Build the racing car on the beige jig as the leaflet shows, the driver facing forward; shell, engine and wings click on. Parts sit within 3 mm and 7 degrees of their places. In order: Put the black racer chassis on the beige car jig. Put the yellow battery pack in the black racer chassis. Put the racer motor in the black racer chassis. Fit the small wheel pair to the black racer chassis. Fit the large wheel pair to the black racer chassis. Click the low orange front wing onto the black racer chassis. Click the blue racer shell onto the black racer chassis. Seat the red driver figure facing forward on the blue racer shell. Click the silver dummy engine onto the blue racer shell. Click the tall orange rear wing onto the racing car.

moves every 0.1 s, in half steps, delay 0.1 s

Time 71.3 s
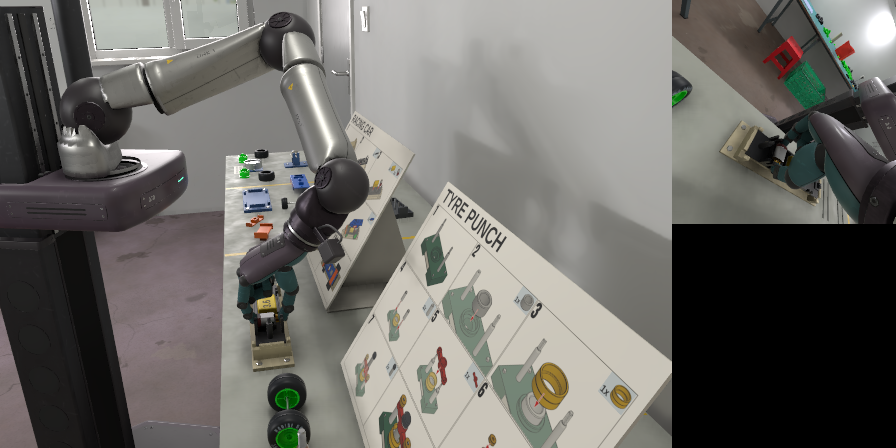C521 R469607443495598519401498486017t515525624i515568625m506545562r490543556l478542551e476513513

hold
hold
R498500498t501505499i501495499
R496498499t500501500i500499500
Rt500498500i500502500
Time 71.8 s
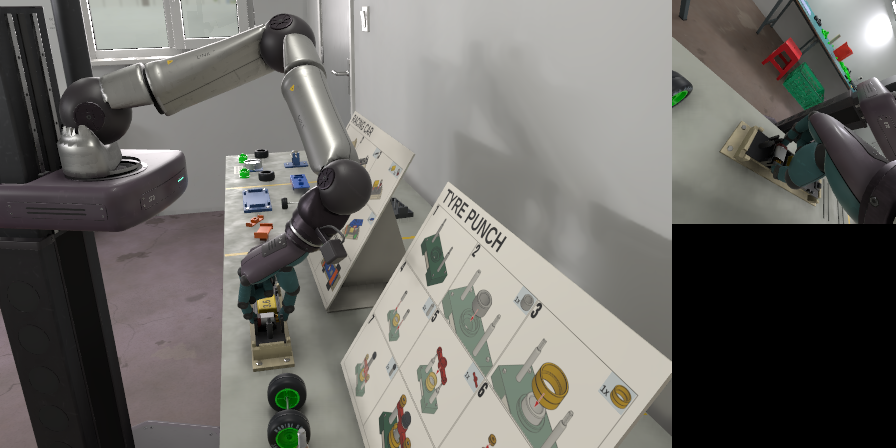C521 R469607443495598519401498486017t515525624i515569625m506545562r490543556l478542551e477513513

R498496498t500496500i500504500
Rt500496500i500504500
R498498498
Rm500499504r500499504l501498502
Ri500501500m500498507l500499503
